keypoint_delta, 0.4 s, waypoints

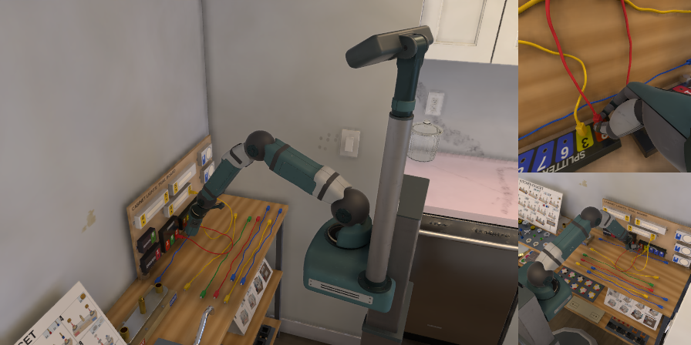R -290 1038 1506, -40 46 79, -24 78 -58, 1, tips 14 35 125, 16 58 126, 7 45 62. Camera 1940, 0 47 89, 100 0 0

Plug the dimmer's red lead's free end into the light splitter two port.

R499500501498503497500496503t502520493i503481492m500500500
